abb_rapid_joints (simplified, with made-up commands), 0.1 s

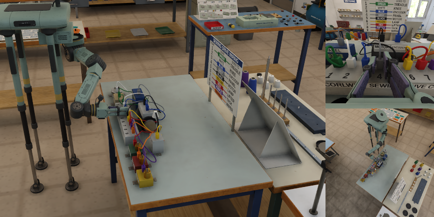R joints 63 100 122 59 -44 -114 62, 498 -635 82, 99 9 -12, 9 -100 3, 18. Torso joints 583. Base. Camera 415 -2385 1060, 14 86 -49, 99 -16 1
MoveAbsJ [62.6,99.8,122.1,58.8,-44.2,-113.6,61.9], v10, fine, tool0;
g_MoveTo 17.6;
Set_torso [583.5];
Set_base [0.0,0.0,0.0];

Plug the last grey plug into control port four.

MoveAbsJ [62.4,99.2,121.4,58.6,-45.2,-112.9,61.8], v100, fine, tool0;
g_MoveTo 8.3;
Set_torso [582.5];
Set_base [-0.2,-0.1,0.0];
